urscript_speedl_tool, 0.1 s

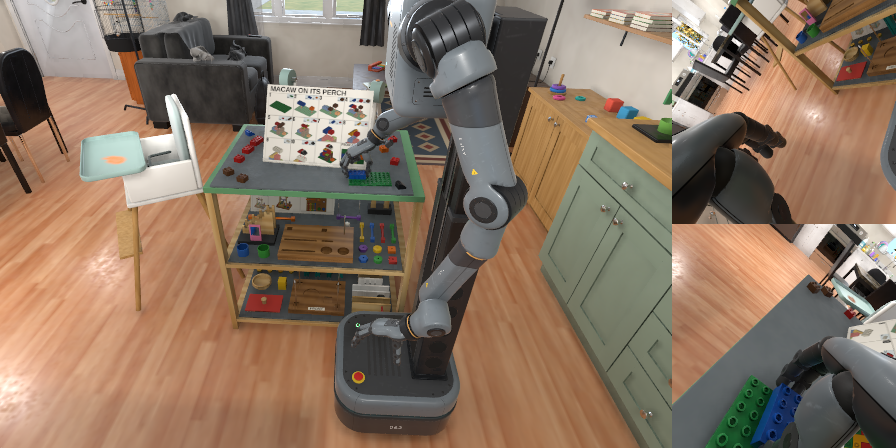R 90 682 1268, 0 100 0, -100 0 1, 57, tips 16 7 123, 27 81 125, 6 81 124, -14 43 56. L 137 904 659, -20 97 -14, 83 9 -55, 96, tips 17 13 122, 29 -106 123, 6 -107 125, -18 -107 121. Base. Camera 1520, 1 59 81, 100 -2 0

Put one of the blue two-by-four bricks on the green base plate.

speedl(in_tool([-0.006, -0.007, 0.013, 0.00, 0.00, 0.00]), a=5) # right
rq_move(142) # right
set_thumb([0.000, 0.000, 0.000]) # right
set_index([0.000, 0.000, 0.000]) # right
set_middle([0.000, 0.000, 0.000]) # right
set_ring([0.000, 0.000, 0.000]) # right
speedl(in_tool([0.000, 0.000, 0.000, 0.00, 0.00, 0.00]), a=5) # left
rq_move(0) # left
set_thumb([0.000, 0.000, 0.000]) # left
set_index([0.000, 0.000, 0.000]) # left
set_middle([0.000, 0.000, 0.000]) # left
set_ring([0.000, 0.000, 0.000]) # left
set_base([0.000, 0.000, 0.00])
